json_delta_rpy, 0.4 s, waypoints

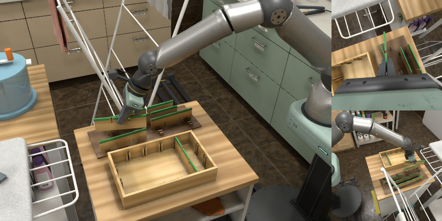R 746 -177 127, 45 -12 -89, -26 -97 0, 3. Camera 916 617 787, -30 -73 -61, -93 38 0

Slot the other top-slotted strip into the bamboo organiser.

{"arm": {"position": {"x": 2.6, "y": 52.2, "z": 2.1}, "rotation": {"roll": -0.1, "pitch": -0.2, "yaw": -26.1}, "grip": 0.00}}
